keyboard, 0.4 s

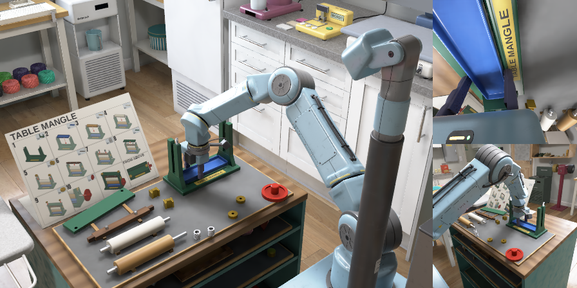R -68 961 1386, 0 100 0, 61 0 -79, 62. Base. Camera 1005, -1 52 85, 100 2 0

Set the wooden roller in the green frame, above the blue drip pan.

> d13 r31 s17
